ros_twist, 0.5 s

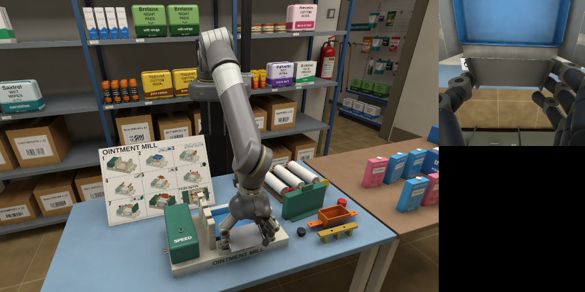R 704 190 105, -8 -2 -100, -39 92 1, 106, tips 0 -69 176, 30 59 178, 0 60 178, -30 47 178. Base. Camera 1247 193 664, -89 -13 -43, -13 99 -3

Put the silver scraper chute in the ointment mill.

twist: {linear: {x: -0.001, y: 0.000, z: -0.016}, angular: {x: 0.00, y: 0.00, z: 0.00}}
gripper: {position: 0.091}
thumb: {thumb_x: 0.000, thumb_y: -0.016, thumb_z: 0.000}
index: {index_x: 0.000, index_y: 0.012, index_z: 0.000}
middle: {middle_x: 0.000, middle_y: 0.013, middle_z: 0.000}
ring: {ring_x: 0.000, ring_y: 0.000, ring_z: 0.000}
cmd_vel: {linear: {x: 0.000, y: 0.000}, angular: {z: 0.000}}
